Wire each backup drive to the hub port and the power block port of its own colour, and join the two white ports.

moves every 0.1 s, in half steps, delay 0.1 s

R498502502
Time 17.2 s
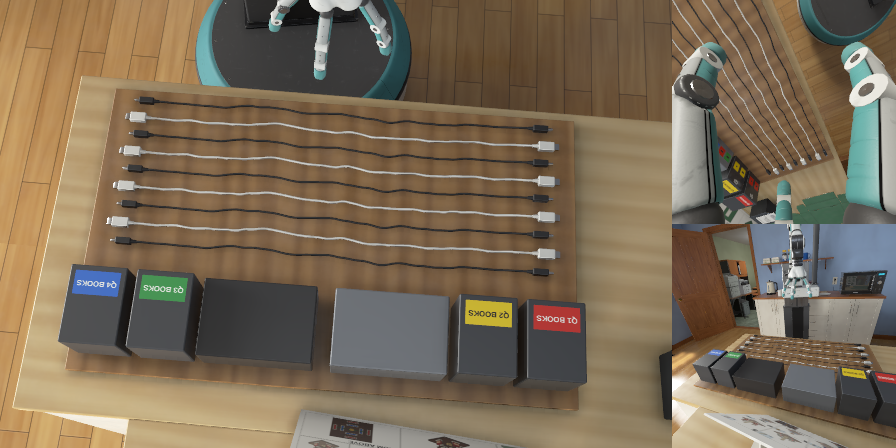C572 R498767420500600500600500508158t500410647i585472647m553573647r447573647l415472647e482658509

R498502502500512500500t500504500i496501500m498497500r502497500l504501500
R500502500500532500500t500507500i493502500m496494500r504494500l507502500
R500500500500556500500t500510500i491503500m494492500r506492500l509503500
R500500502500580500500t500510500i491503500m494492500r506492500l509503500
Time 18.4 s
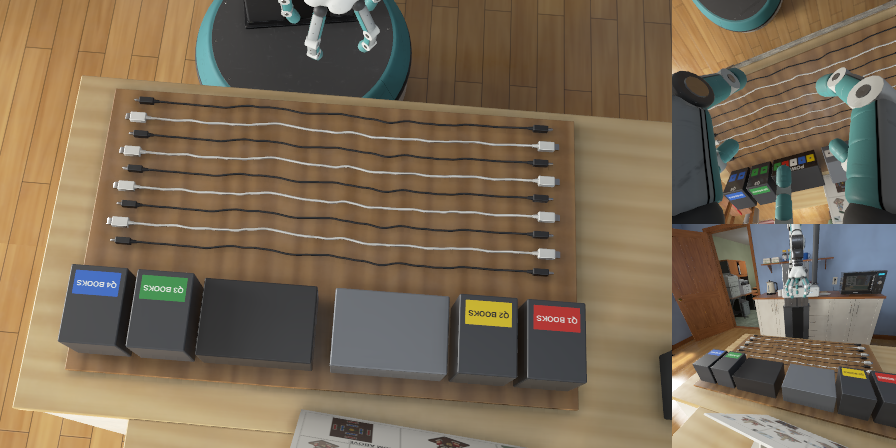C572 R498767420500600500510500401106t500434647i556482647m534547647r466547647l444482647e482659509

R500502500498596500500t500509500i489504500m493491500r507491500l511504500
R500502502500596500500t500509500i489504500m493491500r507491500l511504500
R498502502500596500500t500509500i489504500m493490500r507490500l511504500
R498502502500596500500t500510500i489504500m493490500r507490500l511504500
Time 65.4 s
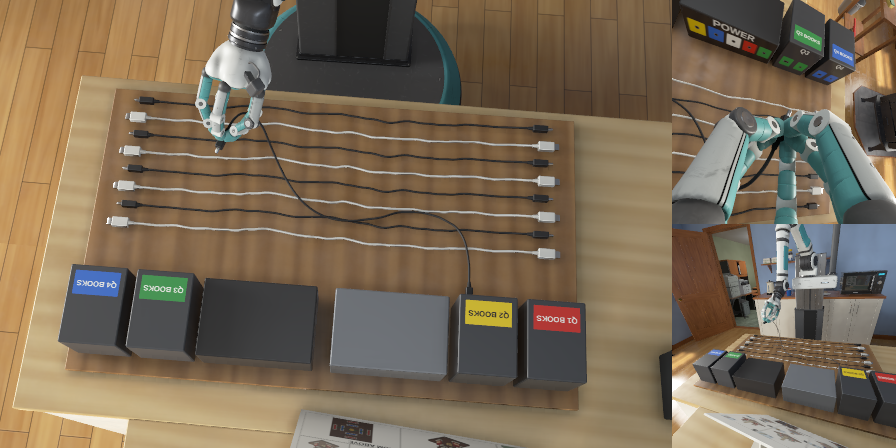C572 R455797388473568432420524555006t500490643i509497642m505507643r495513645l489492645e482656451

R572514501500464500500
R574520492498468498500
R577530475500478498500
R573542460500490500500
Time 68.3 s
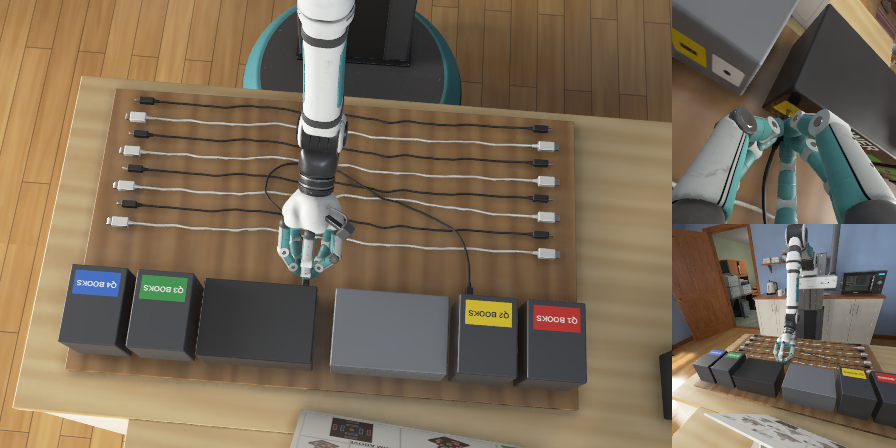C572 R486836340489567427407520532006t500490643i509497642m504507642r495513645l489492644e498698419

R500500492
hold
hold
R500502500500500500500
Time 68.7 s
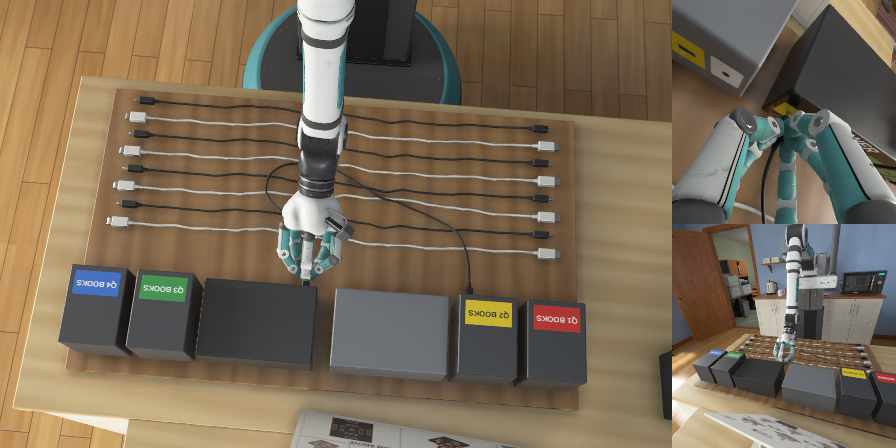C572 R486836340489567427407520532006t500490643i509497642m504507642r495513645l489492644e498698419

hold
hold
R500500500
hold
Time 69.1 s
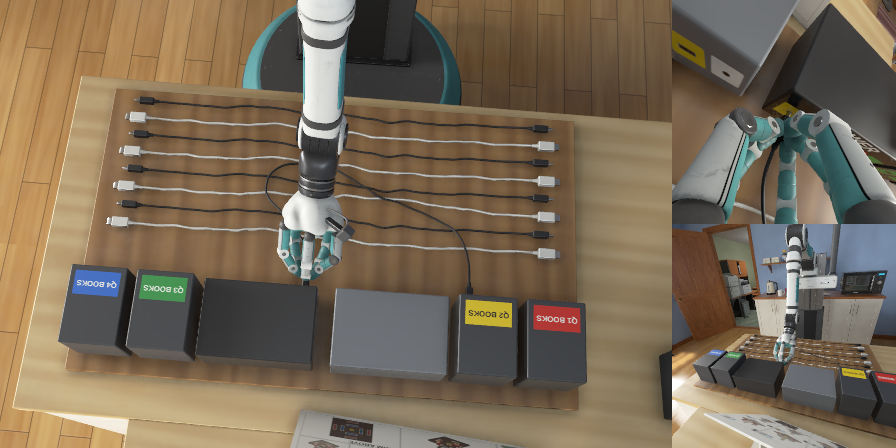C572 R486836340489568427407519532006t500490643i509497642m504507643r495513645l489492644e498698419

hold
R499502496
R498502492
R500500490
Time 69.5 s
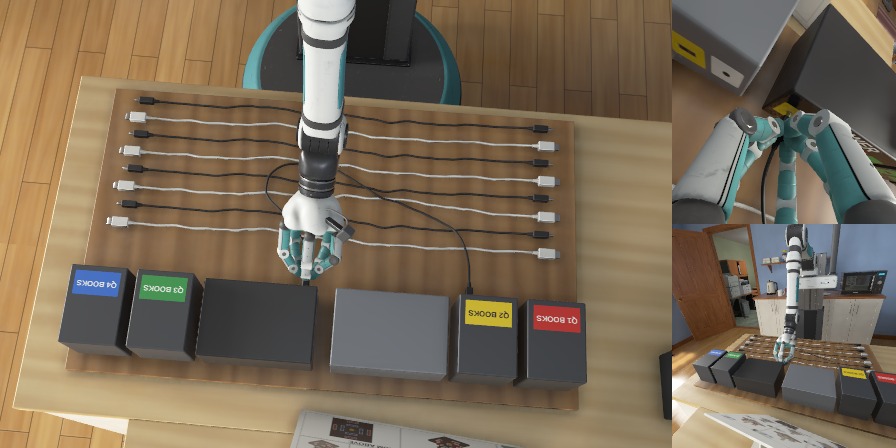C572 R486836340489568427407519532006t500490643i509497642m504507643r495513645l489492644e498698419

R500500490498500500500
hold
hold
Rr508484489l516509489
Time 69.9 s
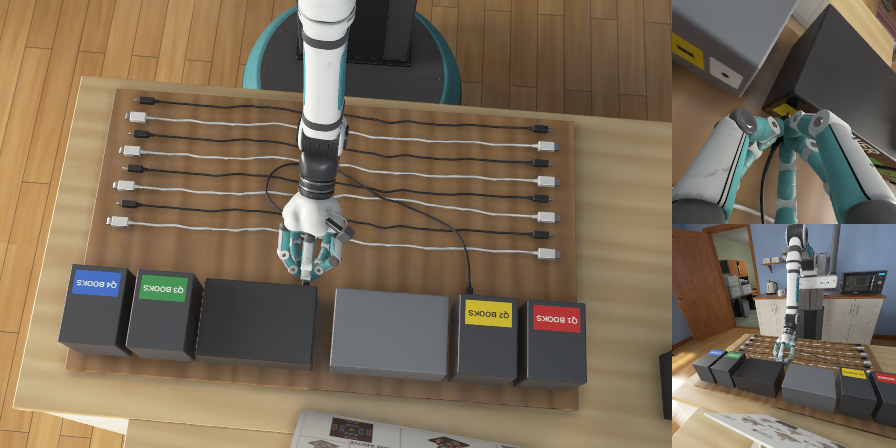C572 R486836340488568427407519532006t500490643i509497642m504507642r495513645l488492644e498698419

R499498494494498499500t500505497i491503494m495492494r506486491l513508491
R500496498490498500500t500496500i501500499m502501499r499495497l502504497
R498494498487498499500t500487503i513496503m509511503r492505501l491500501
R499494496487496499500t500485503i515496504m511514504r491508502l488499502
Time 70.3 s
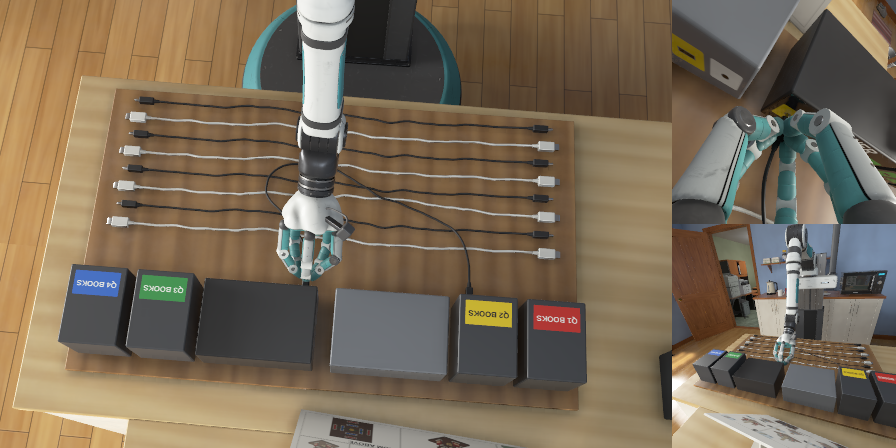C572 R486835339489564424407521531009t500487643i510496643m505508642r494515645l487492644e497699419

R500494498487496499500t500489503r490507502l487500502
R500496502487496499500i507498502r492505502
R499496504487498499500r497502501l497501501
R499496504487498499500i503499501r501500500
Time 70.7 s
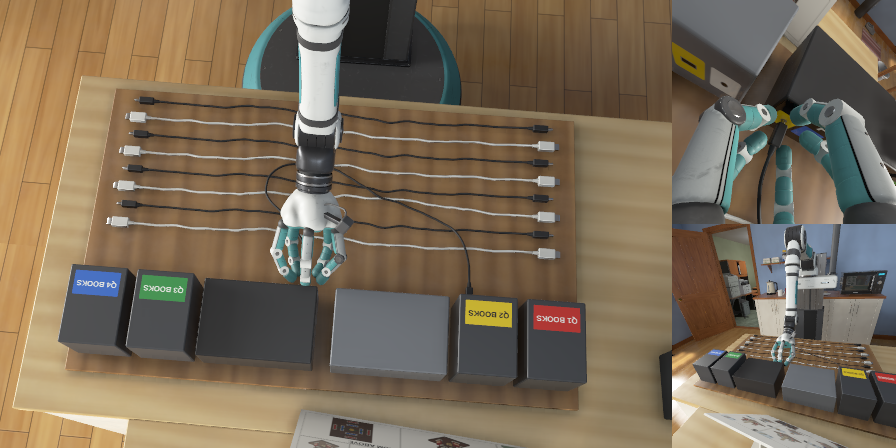C572 R486834339492557419407524526036t500474647i523492646m515520646r483522647l474492646e496700419

R498498511487498499500
R500502518488498501500l501500500
R501508524492498500500r500499500
R502514526i499500500
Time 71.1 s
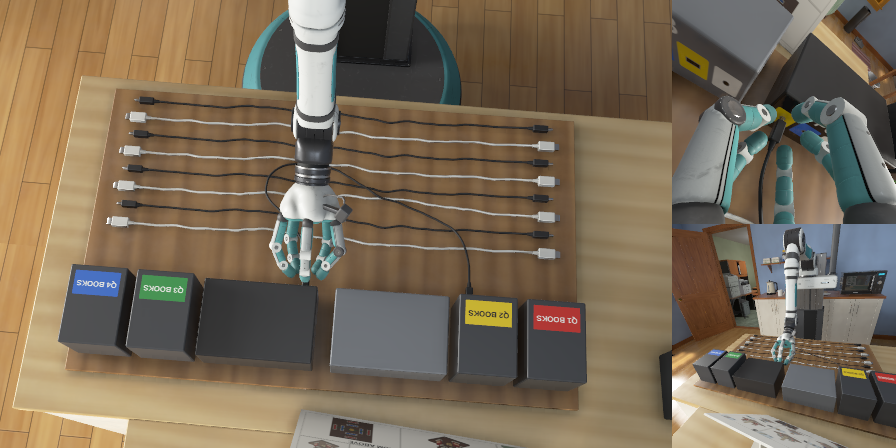C572 R486833341493550414406527523036t500474647i525492647m515521646r485522647l475492647e495703419

R502518520
R503518512
R501516506
R498512502
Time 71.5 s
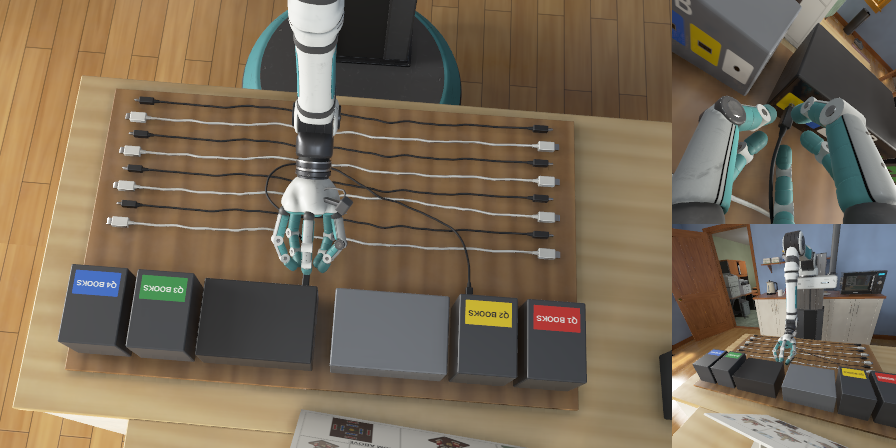C572 R487837344494550414406527522036t500474647i524492647m515521646r484521647l475492647e494706418

R498508502
R500504502i501500500
hold
hold
R500500500t500502500i498501500m499499500r502498500l502501500
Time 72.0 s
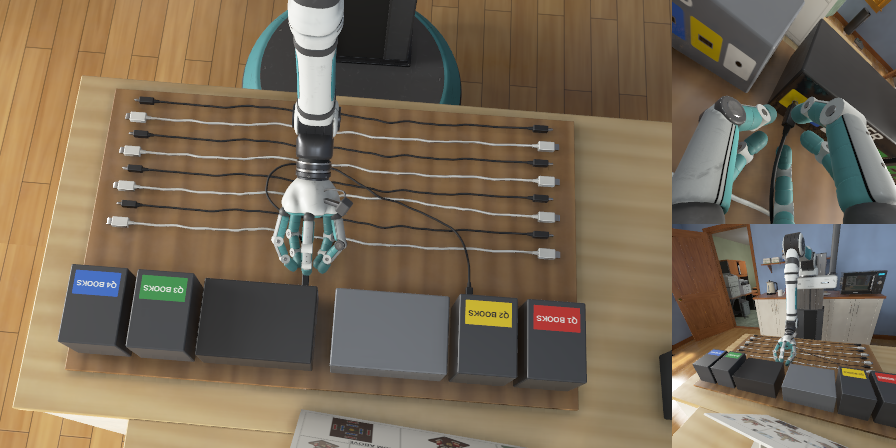C572 R487838345494550414406527522036t500474647i525492647m515521646r485521647l475492647e494707418

Rt500505500i495502500m497497500r503496500l505502500
R500500498t500505500r504495500l505502500
R497500497t500504500i496501500m497496500l504501500
R498500492t500504498i494502497m497496498r504495497l506502497
R498502490t500501500i498500500m500499500r500499500l502500500
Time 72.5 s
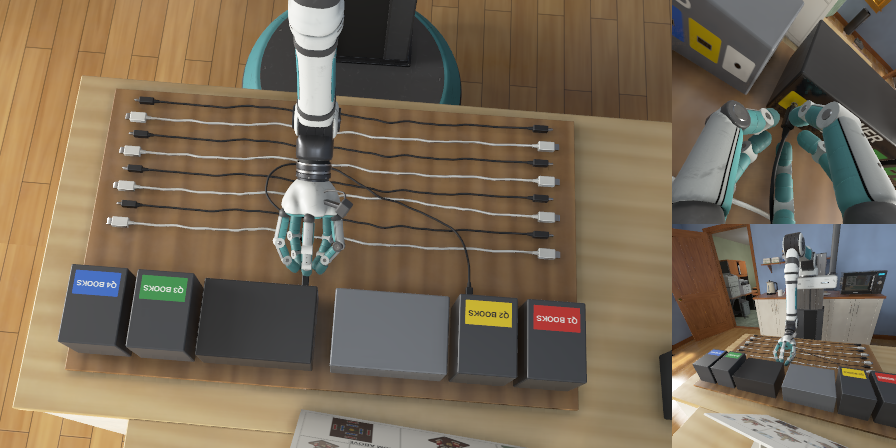C572 R487838344494550414406527522028t500479647i521493647m513518646r487517647l479494647e494707418

R498502490m500499500
R498500492
R499500496r500501500
hold
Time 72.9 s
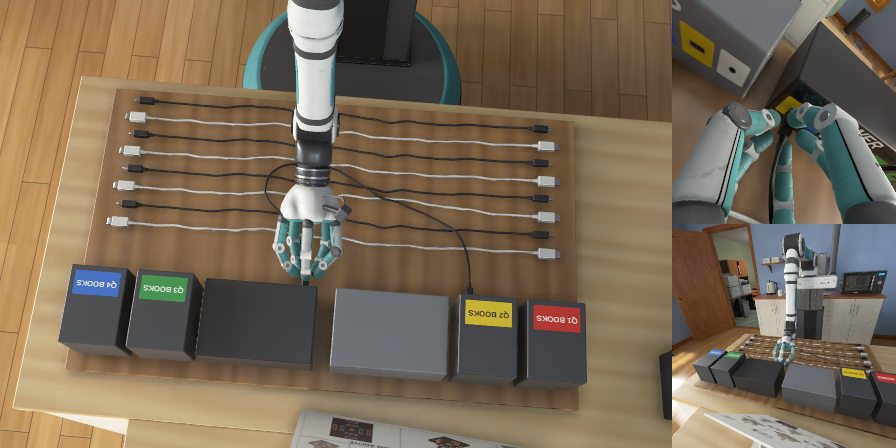C572 R486838342494550414406527522024t500480647i519494647m512516646r488516647l481494647e494708418

hold
Rt500502500i498501500r501498500l502501500
Rt500505500i495502500m497497501r503496500l506502500
Rt500505500i495502500
Rt500505500i494502500m497496500r500500499l506502500
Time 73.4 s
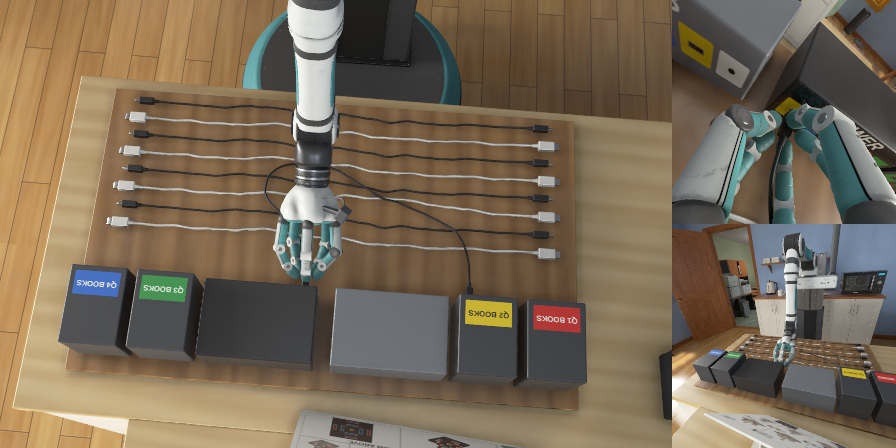C572 R486838341494550414406527522020t500483647i516494647m511515647r489515647l484495647e494708418

Rt500505500i494502499m496495499r500500499l502501499
Rt500505500m497495500
R498502500t500503498i494502497m496495497r504494498l508503496
Rt500511493i483506489m489485489r512484491l521507489
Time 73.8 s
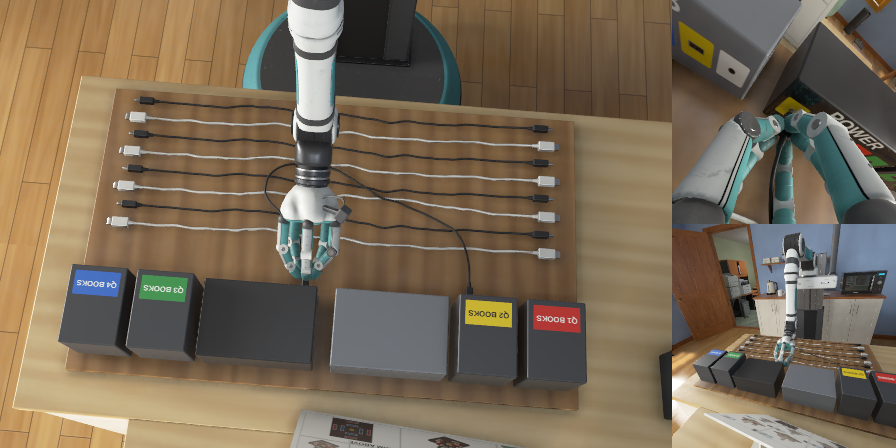C572 R486838341494550414406527522014t500488647i512496647m508512648r489515646l485495648e494708418

R500502500t500520486i472509479m483475478r518475480l532511478
Rt500523484i468510473m480472473r520473475l535512472
hold
Rt500521485i468510474m481473474r519474476
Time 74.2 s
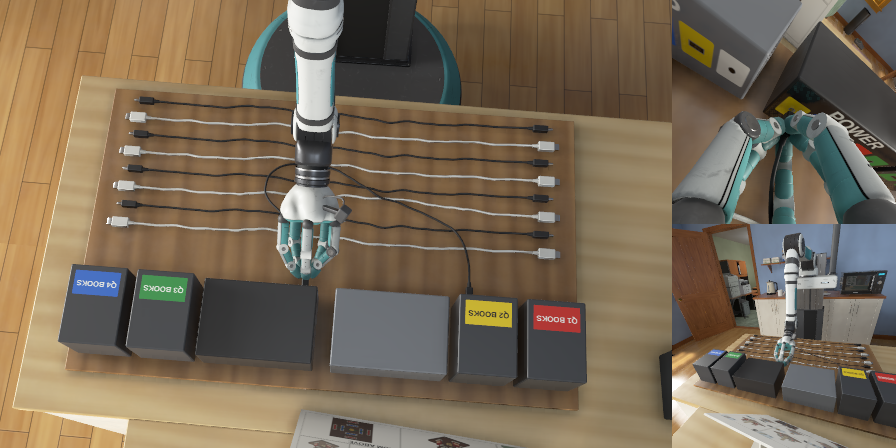C572 R486838342494550414406527522008t500490645i511497646m507511647r492511646l489495647e494708418

R500504500i469510475m481473475r518475477l532512474
R500506498t500520486r518476478l531512475
Ri470509476m482474476
R499508496
R498508492
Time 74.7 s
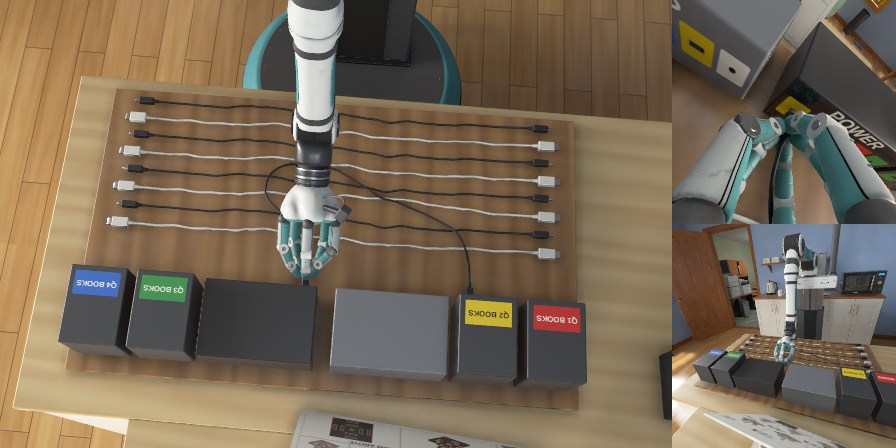C572 R486838342494550413406527522008t500490645i511497646m507511647r492511646l489495647e494708418

R498508490
R499506488t500519487i471509477m482475477r518476479l530511476
R499506484
R498506482
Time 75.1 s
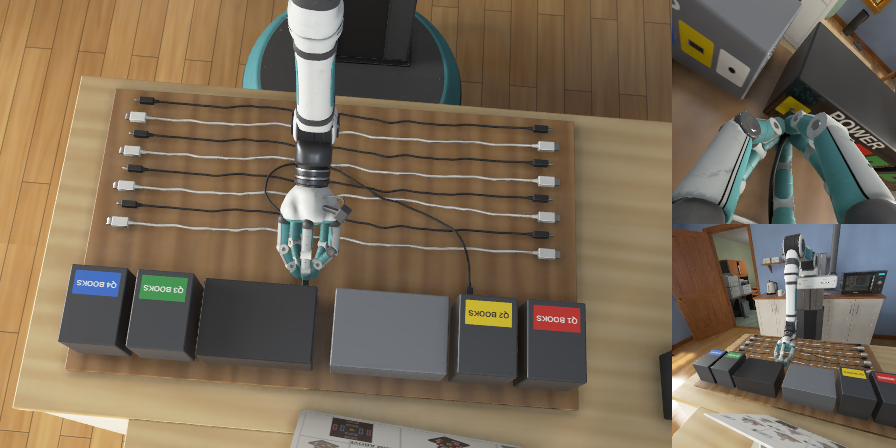C572 R486838341494549413406527522008t500490645i511497646m507511647r492511646l489495647e494709418

R498506480
R497506478
R497506478
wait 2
R497506478
R497504478
hold
R497502478
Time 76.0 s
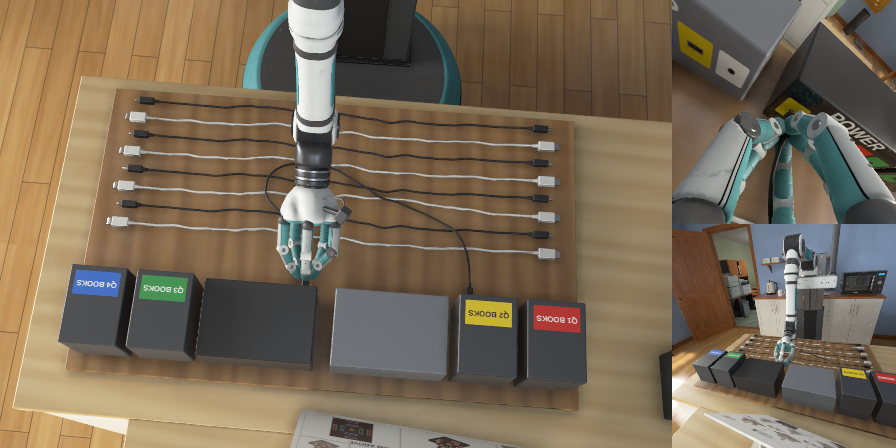C572 R486838341494550413406527522009t500490645i510497646m506511647r491511646l489495647e494709418

hold
R498500480
hold
hold
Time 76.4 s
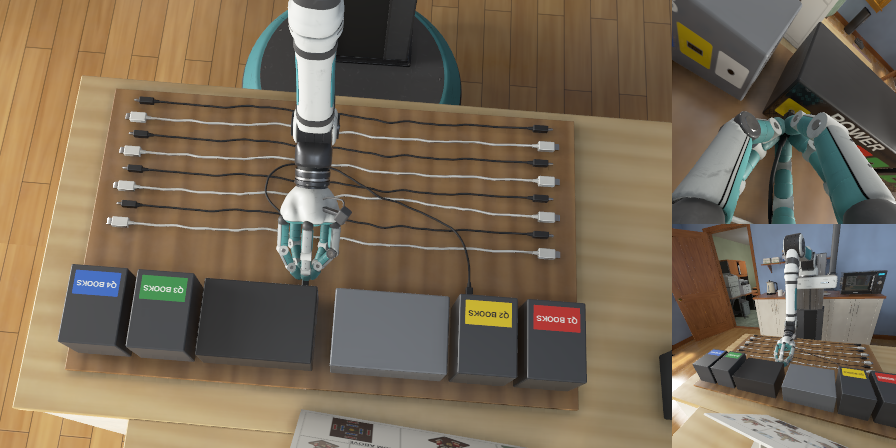C572 R486838341494550414406527522009t500490645i510497646m507511647r491511646l489495647e494708418

R499500484
R498498482
hold
R498496482
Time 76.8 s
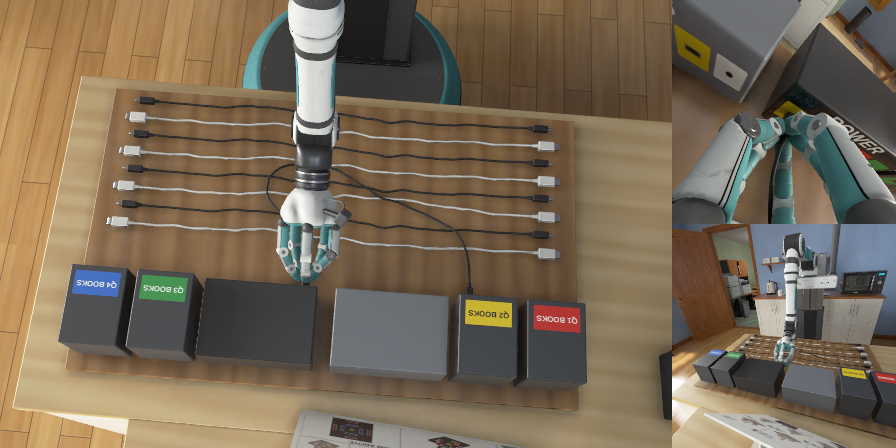C572 R486838340494551414406527523008t500490645i510497646m507511647r491511646l489495647e494708418

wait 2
Rm483475477r518477479
R497498484t500509492i482505486m489483485r512485487l519508485
R497498488t500491499i504498497m502501496r500502497l497501496
R498498490t500479501i519493501m511514500r491515501l481496500
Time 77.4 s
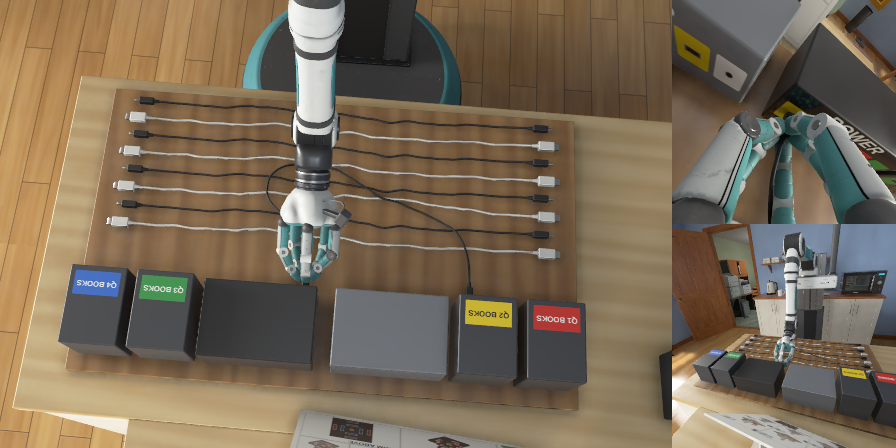C572 R486838340494551414406527523009t500490645i510497646m507511647r491510645l489494647e494708418

R499498496t500477502i522493502m513517501r489517502l479495501
R499498506t500484502i519494503m512515502r489518503l479495501
R501500516t500494501i509497501m506507501r494508502l491498501
R502498520i503499500m502502500r499502500l498500500
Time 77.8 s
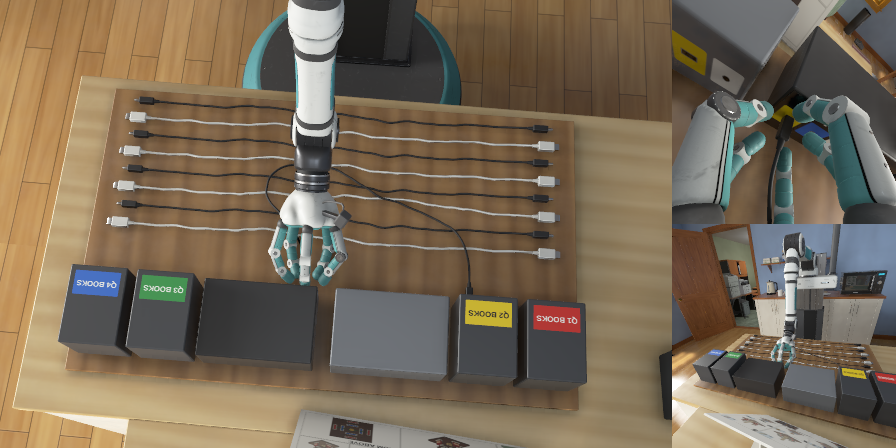C572 R486837339494550414406527522047t500468646i529491646m518525646r481525646l470490646e494708418

R501494522r501499500
R502490526t500501500
R502482528r501499500l501500500
R502478530
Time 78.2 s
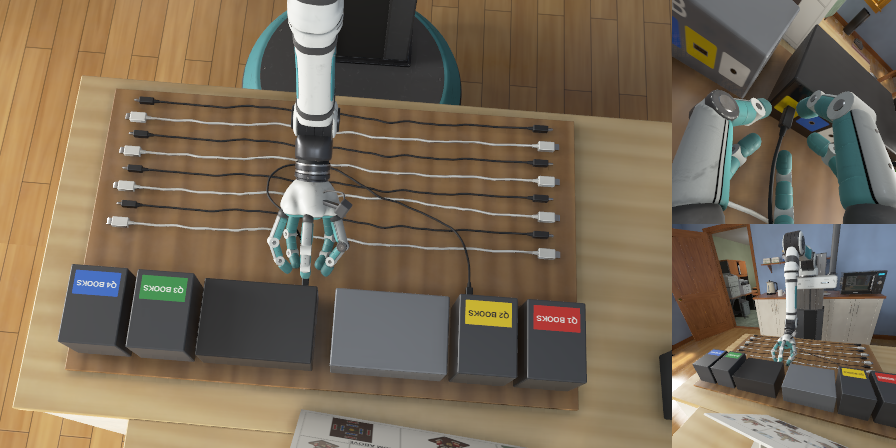C572 R487836344494550414406527522051t500466647i532490646m520527646r480527647l468490646e494705418

R500470531
R499464535500502500500
R492456539500508500500
R486452542502518500500
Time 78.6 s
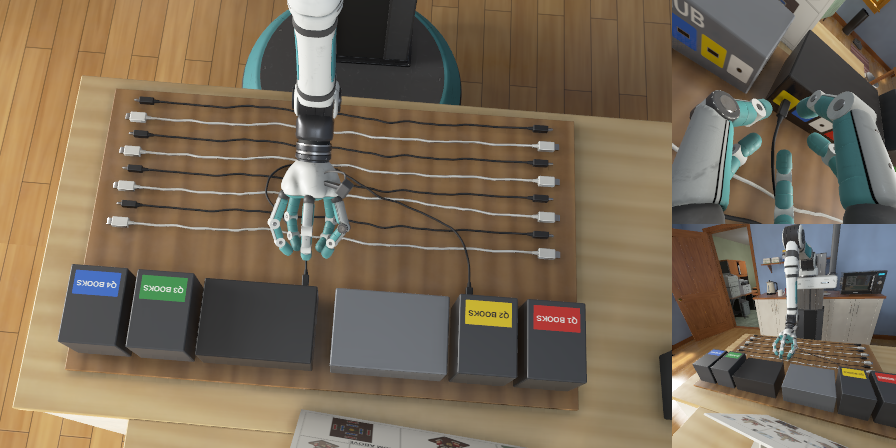C572 R487829350493550414406527523051t500467647i532490646m520527646r481527647l468490646e494698420

R477456538504528499500
R470464531506534499500
R458476523506538499500
R450484517506540499500
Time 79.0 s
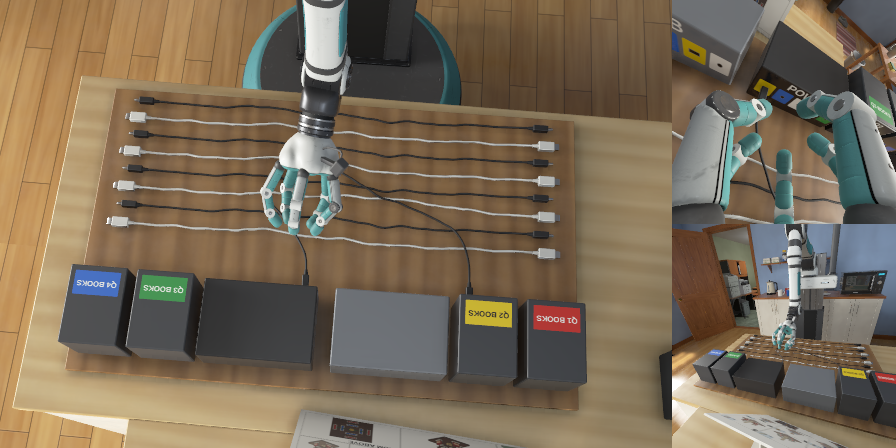C572 R482820358478552418412527540050t500467647i532490646m520527646r481527647l468490646e497687424

R447490511506540499500
R447492509506540499500
R444494506505540497500
R444498504505540497500
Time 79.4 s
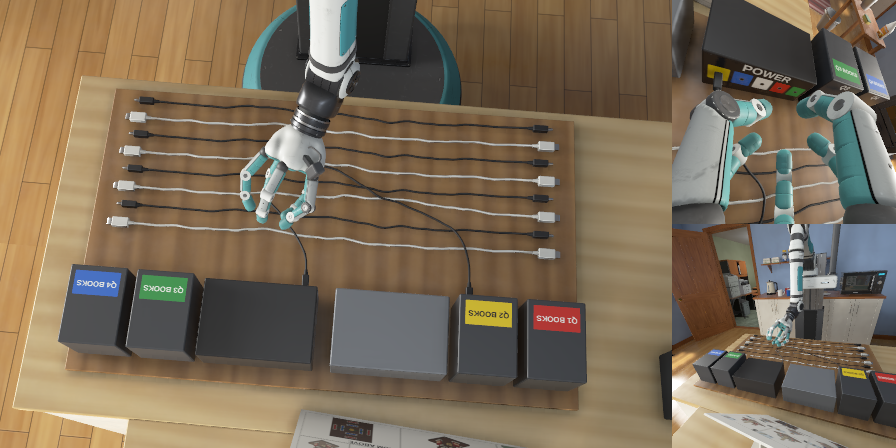C572 R472817361459556428426526562050t500467647i532490646m520527646r481527647l468490646e500683425

R444500504503538497500
R446500503503538497500
R444500504505540495500
R443500502505540495500
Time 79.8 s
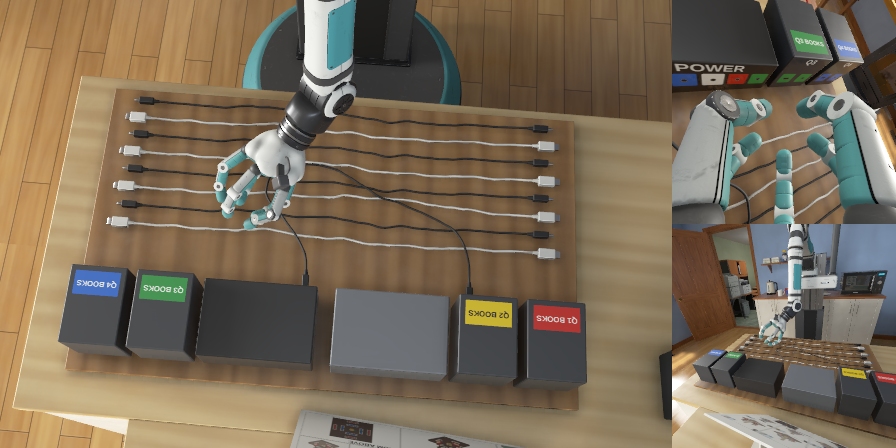C572 R458816362441559446450525583050t500467647i532490646m520527646r481527647l468490646e499682425

R443502502503538495500
R443504502503538495500
R443506502503538495500
R443508502501538496500
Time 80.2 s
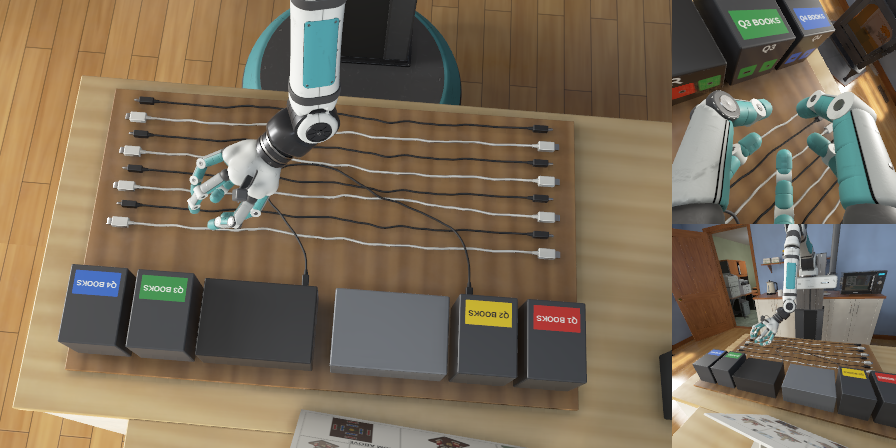C572 R445817363430563466476524594050t500467647i532490646m520527646r481527647l468490646e496685425

R444512504501540496500
R444516504501540494500
R447522503501538494500
R451530502501536494500
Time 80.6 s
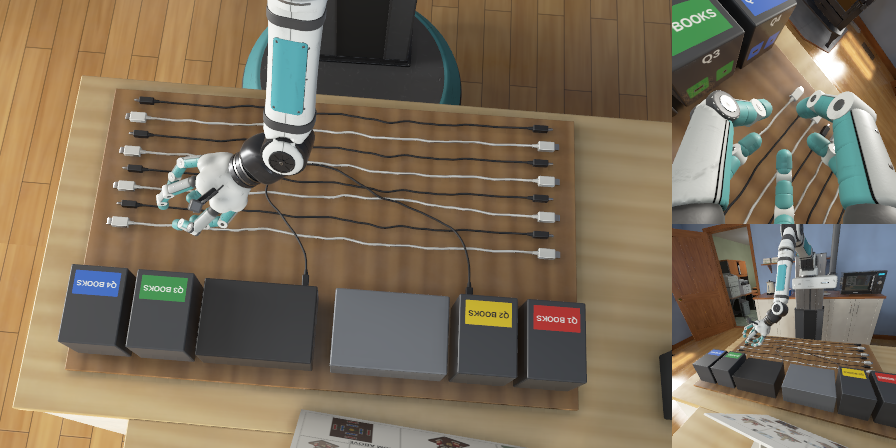C572 R433819364426567488505523597050t500467647i532490646m520527646r481527647l469490646e491691423

R456540503501530496500
R460546504500520498500
R468542505500510500500
R478532503
